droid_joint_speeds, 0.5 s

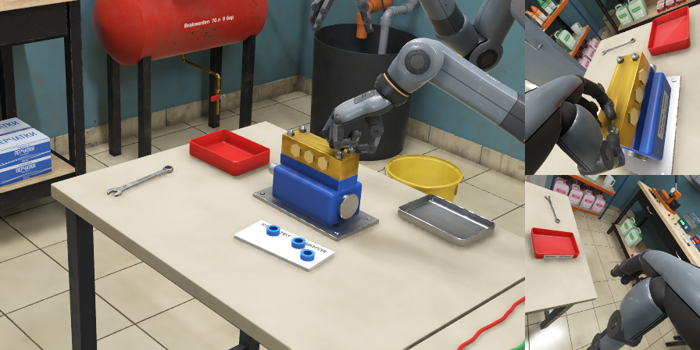R joints 10 10 -17 135 -1 -106 22, 480 -175 263, 0 0 -100, 100 0 0, 96, tips 17 -13 122, 29 106 123, 6 107 125, -18 107 121. L joints -8 24 -11 129 13 -79 18, 478 258 141, -1 0 -100, -100 6 1, 8, tips 17 -29 107, 25 -64 109, 6 -44 74, -13 -40 66. Torso joints 738. Base. Camera 634 1745 787, 0 -90 -43, -100 -3 5

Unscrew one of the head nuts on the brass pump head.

[0.00, 0.00, 0.00, 0.00, 0.00, 0.00, 0.00, 0.00, 0.000, 0.000, 0.000, 0.000, 0.000, 0.000, 0.000, 0.000, 0.000, 0.000, 0.000, 0.000, 0.34, 0.54, 0.21, -0.37, 1.76, -0.11, -1.80, 0.98, 0.000, -0.008, 0.000, -0.001, 0.009, 0.000, 0.000, 0.000, 0.000, 0.000, 0.000, 0.000, -0.001, 0.000, 0.000, 0.000]
